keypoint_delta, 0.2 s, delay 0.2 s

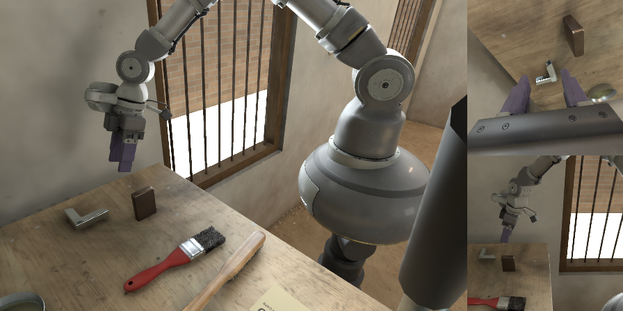R -263 364 612, -24 95 -22, 62 -2 -78, 52. Camera 493, 1 49 87, 100 -2 0

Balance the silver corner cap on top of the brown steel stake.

R447562454485493482498497493
